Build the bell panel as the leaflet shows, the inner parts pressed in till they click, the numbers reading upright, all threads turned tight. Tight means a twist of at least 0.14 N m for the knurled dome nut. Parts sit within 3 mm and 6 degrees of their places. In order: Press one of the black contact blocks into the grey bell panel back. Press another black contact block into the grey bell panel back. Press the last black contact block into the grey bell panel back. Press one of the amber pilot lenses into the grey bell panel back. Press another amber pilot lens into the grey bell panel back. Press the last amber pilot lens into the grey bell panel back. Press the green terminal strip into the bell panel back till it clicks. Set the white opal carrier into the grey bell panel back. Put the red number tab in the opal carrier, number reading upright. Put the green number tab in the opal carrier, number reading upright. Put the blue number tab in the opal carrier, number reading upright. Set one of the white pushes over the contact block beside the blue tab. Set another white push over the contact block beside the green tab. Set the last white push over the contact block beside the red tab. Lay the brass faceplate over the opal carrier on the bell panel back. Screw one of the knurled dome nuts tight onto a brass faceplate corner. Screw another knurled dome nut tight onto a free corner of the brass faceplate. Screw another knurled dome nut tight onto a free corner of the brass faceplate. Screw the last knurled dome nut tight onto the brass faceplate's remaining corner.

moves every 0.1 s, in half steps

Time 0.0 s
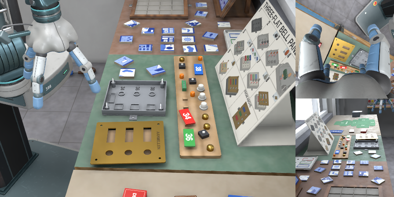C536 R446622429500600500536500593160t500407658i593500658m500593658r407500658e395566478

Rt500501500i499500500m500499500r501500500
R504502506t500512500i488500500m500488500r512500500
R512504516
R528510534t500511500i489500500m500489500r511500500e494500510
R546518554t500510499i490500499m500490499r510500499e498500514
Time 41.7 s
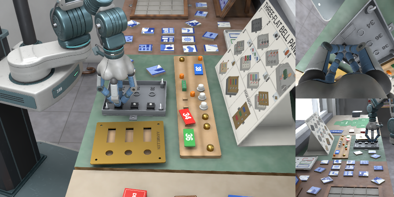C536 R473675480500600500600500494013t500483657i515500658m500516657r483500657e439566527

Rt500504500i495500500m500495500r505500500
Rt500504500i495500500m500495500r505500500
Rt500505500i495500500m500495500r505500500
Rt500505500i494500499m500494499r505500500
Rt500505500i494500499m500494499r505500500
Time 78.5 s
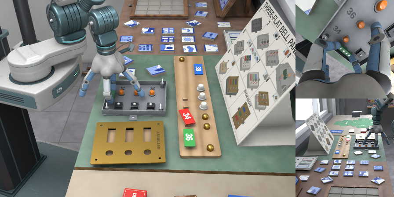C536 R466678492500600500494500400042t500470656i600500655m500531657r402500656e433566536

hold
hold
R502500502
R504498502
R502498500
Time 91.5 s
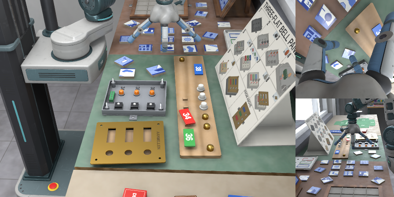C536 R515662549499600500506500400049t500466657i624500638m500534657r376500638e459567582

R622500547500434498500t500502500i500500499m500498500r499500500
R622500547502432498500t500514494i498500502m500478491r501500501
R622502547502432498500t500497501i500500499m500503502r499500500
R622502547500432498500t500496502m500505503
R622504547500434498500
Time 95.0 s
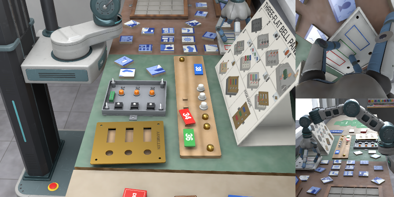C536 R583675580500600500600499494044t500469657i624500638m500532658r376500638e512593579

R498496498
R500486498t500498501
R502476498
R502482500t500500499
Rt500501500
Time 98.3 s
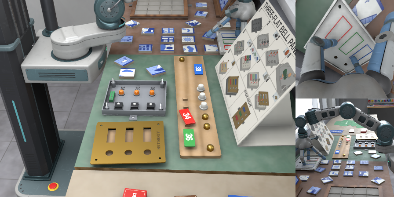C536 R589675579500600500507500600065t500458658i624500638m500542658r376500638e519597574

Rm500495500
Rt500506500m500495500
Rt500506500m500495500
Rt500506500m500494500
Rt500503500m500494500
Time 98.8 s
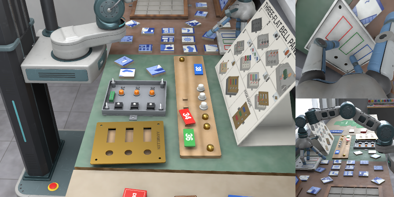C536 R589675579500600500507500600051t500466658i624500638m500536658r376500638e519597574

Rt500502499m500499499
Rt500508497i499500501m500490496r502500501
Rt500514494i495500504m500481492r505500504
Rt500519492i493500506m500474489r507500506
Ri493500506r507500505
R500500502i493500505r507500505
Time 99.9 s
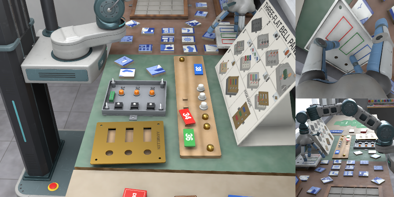C536 R586668580500600500510500600051t500466657i608500650m500536658r392500650e515591574

R418484501500520500500i494500504r507500504
R398492497500526500500r508500504e414436519
R388496493500530502500i496500502r507500504
R388500489500530502500i499500500
R392500483498530502500
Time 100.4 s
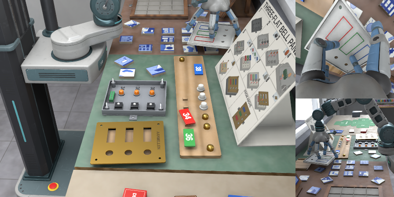C536 R560666578501600501533499594051t500466657i601500654m500536658r402500655e492575578

R396498477498530502500i499500500
R400498473500530502500i497500501
R404498467500532502500
R408500463500532504500i496500502
R412500459500530504500
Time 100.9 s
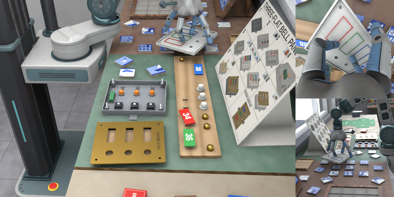C536 R533666570501600500559499581051t500466657i599500655m500536658r403500656e469567579

R418498453500530502500
R422498447500530502500
R427498443500530502500
R433498437500530502500
R437498431500530502500e480500516
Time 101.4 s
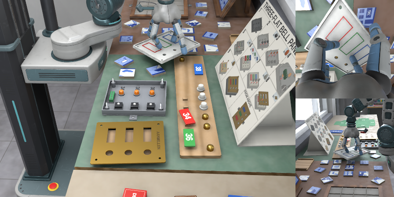C536 R513666556501600501579499561051t500466657i597500656m500536658r403500656e454566580

R439500427500532502500e496498520
R443500425498532502500e508498510
R447498418498530502500e514500496
R453498412500530502500
R457500408500530502500
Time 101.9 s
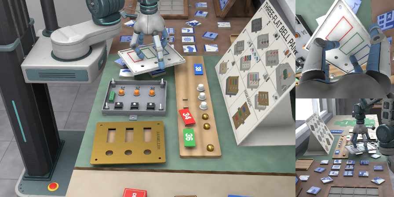C536 R498666535501600501593499536051t500466657i597500656m500536658r403500656e456566581

R459500402498532502500
R463498398498532502500
R469498394500530500500
R473500392500530500500
R479500398498528500500
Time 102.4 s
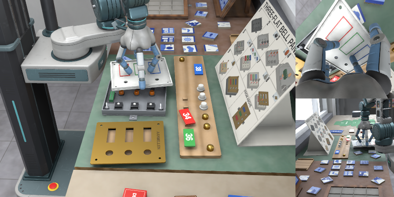C536 R489666507500600501600500508051t500466657i597500656m500536658r403500656e465566565

R485498412498522500500
R489498432498516500500
R492500454498512500500
R498504476
R500508490500502500500
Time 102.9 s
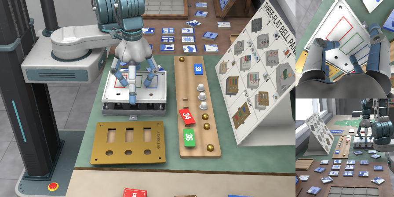C536 R487666491500600500600500494051t500466657i597500656m500536658r403500656e468567551

R500510498
hold
R500502502498500500500
hold
hold
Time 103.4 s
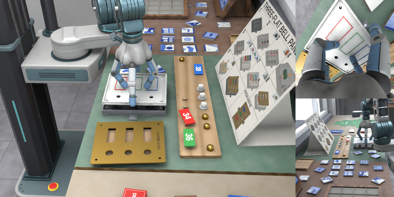C536 R487668490500600500600500494051t500466657i597500656m500536658r403500656e468567550

hold
hold
R496500502
R496502502
R498506502
R500510500
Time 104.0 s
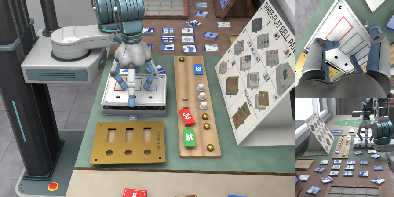C536 R486669491500600500600500494051t500466657i597500656m500536658r403500656e468567550

R500512500
R500510500
R500510500
R500510500
R500510500
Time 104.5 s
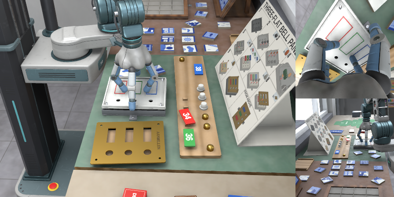C536 R486672491500600500600500494051t500466657i597500656m500536658r403500656e469567549

R500510500
R500510500
R500508500
R500498500
hold
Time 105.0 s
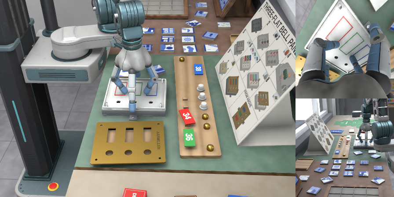C536 R486674491500600500600500494051t500466657i597500656m500536658r403500656e469567548

R500500500
hold
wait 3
Rt500513495i506500497m500479492r495500497
R498500500t500503498i515500492m500492497r485500492
Rt500493500i519500489m500504500r479500487
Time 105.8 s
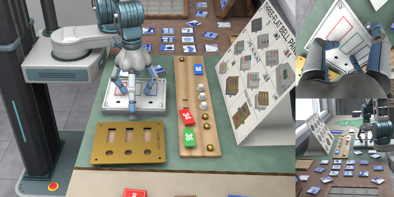C536 R486674491501600500600499494051t500466657i605500652m500536657r394500652e469567548

Rt500491500i522500485m500507500r485500490
Rt500490501m500509500r490500492
Rt500495500i507500494r492500493
Rt500499500i504500496m500502500r492500494
hold
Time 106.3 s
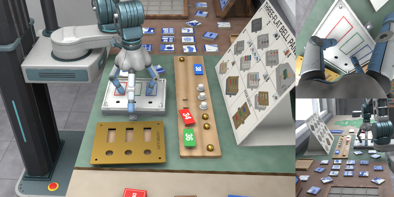C536 R486674491500600500600500494068t500457657i622500640m500544657r377500639e469567548

R502492500
R504484498
R516482488502498500500
R528486476500494500500
R546492462500490500500
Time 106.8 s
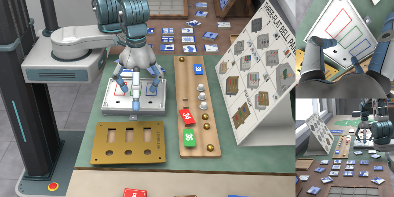C536 R490670487500600500600500497067t500457657i624500638m500543657r376500638e470568547

R562496453500486500500
R579500439500482500500
R591502429500480500500
R595502427500480498500
R591502429500480498500
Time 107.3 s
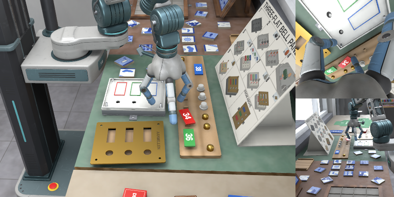C536 R513670470499600501599500514067t500457657i624500638m500543657r376500638e480574529

R577502439498482498500
R562506453498486498500
R542508468498490498500
R526510478498494498500
R512508490
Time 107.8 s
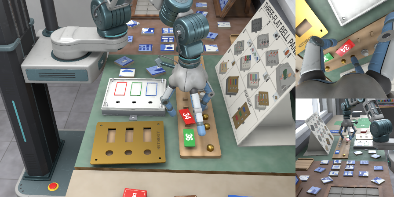C536 R526672461500600500597500524067t500457657i624500638m500543657r376500638e489581517

R504504496
hold
hold
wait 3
R500500502
hold
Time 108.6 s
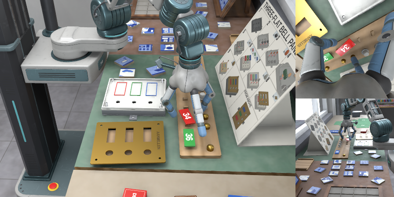C536 R526672461500600500597500524067t500457657i624500638m500543657r376500638e489581517

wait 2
R500502500t500509500m500491500
R500504500t500511500m500488500
R500506502500498500500t500511500m500488500
R498506502t500505500m500495500
R498506502t500505499i499500502m500493498r501500501
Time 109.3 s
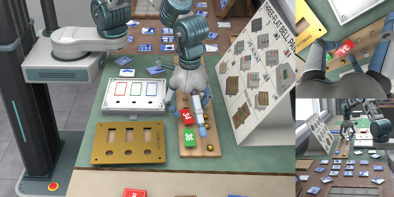C536 R526673461500600500597500524044t500469657i624500638m500531657r376500638e489581517

R500506500t500504500i501500500m500495500r500500499
R500506500t500502500m500497499r500500499
R500504500t500507498i497500503m500489496r502500502
R500504500t500502499i499500500m500497499r499500500
R500504500t500507497i497500502m500489496r502500502
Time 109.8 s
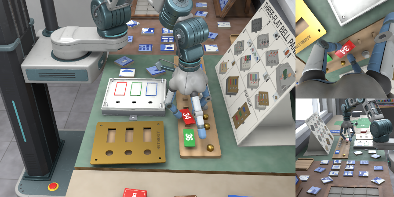C536 R526675461500600500597500524028t500475656i622500640m500522655r377500639e489582516

R500504500t500499500i501500499m500502501r499500500
Rt500505498i498500501m500493497r503500503
Rt500498501i502500499m500502501r499500499
Rt500504499i496500503m500492498r502500502
Rt500509496i494500505m500486493r505500504
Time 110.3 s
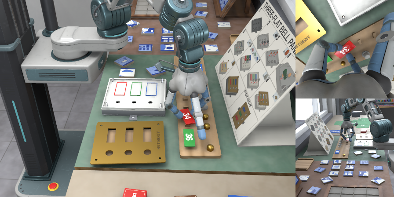C536 R526675461500600500597500524022t500477655i622500640m500519654r378500640e489582516

Rt500498501i501500499m500502501r499500499
Rt500497504i505500496m500505505r497500497
Rt500495505m500508507
Rt500495502
Rm500499501
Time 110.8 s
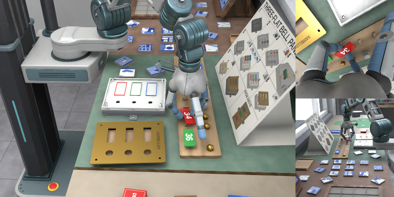C536 R526675461500600500597500524023t500477658i624500638m500519657r376500638e489582516

Rm500496501
hold
Rm500495500
Rm500494499
Rm500493499
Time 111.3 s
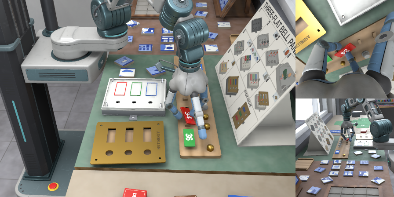C536 R526675461500600500597500524023t500474657i625500638m500515658r376500638e489582516

hold
R498502500m500493499
Rm500497498
Rt500503499i499500501m500493496r501500501
R496504500502500502500t500506498i496500504m500488494r505500505
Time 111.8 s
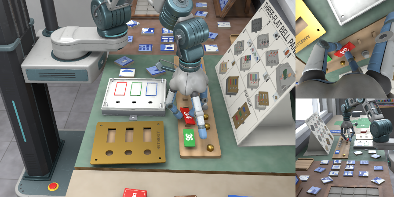C536 R526675461501600500597500525018t500475657i624500638m500512658r376500638e489582516

Rt500508497i493500506m500485492r507500506
Ri493500506m500487493
R498502500i493500506r507500505
Ri493500505m500487493r507500505
R498500500i493500505r507500505
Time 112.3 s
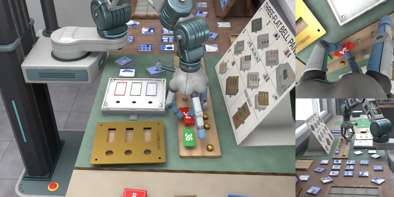C536 R526675461500600501597500525016t500477656i614500646m500512658r386500646e489582516

R498498500i493500505r507500505
R498494500i493500505r507500505
R492480506500502500500i493500505r507500504
R480466516500504500500i496500503r507500504
R460462532500506500500i499500500r506500503
